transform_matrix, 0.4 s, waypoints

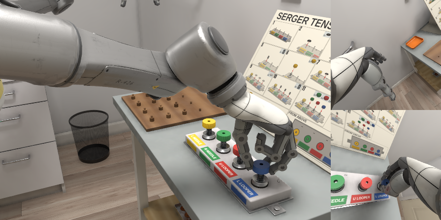R 652 -448 884, 0 0 -100, 93 -36 0, 17, tips 16 34 134, 26 63 134, 7 71 136, -11 45 61. L 584 339 1086, 0 0 -100, -100 0 0, 104, tips 9 10 133, 25 -112 135, 6 -113 135, -11 -113 131. Base. Camera 381 -900 1222, 20 89 -41, 97 -24 -4
right matrix: 0.358 0.934 -0.002 0.652 0.934 -0.358 0.004 -0.448 0.003 -0.003 -1.000 0.884; gripper: 0.017; thumb: 0.016 0.034 0.134; index: 0.026 0.063 0.134; middle: 0.007 0.071 0.136; ring: -0.011 0.045 0.061
left matrix: 0.001 -1.000 -0.003 0.584 -1.000 -0.001 -0.003 0.339 0.003 0.003 -1.000 1.086; gripper: 0.104; thumb: 0.009 0.010 0.133; index: 0.025 -0.112 0.135; middle: 0.006 -0.113 0.135; ring: -0.011 -0.113 0.131
base: 0.000 0.000 0.000

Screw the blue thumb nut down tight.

right matrix: 0.365 0.931 -0.005 0.651 0.931 -0.365 0.002 -0.453 0.000 -0.005 -1.000 0.886; gripper: 0.018; thumb: 0.016 0.033 0.134; index: 0.026 0.064 0.134; middle: 0.007 0.072 0.136
left matrix: 0.001 -1.000 -0.002 0.584 -1.000 -0.001 -0.001 0.338 0.001 0.002 -1.000 1.087
